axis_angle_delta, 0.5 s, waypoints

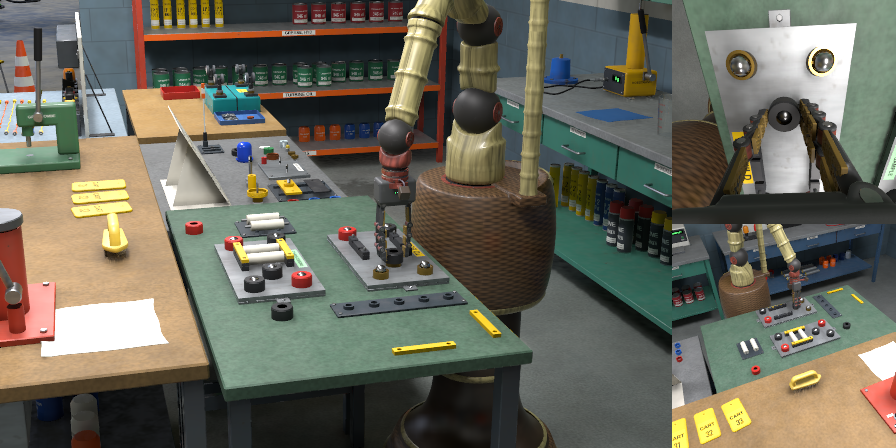R 365 257 50, 0 0 -100, 100 -5 0, 46. Base. Camera 1176 2330 832, -29 -91 -31, -95 31 0

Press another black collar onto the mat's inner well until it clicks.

position: 0.0 0.0 -1.2; gripper: 3.8
base: 0.0 0.0 0.0
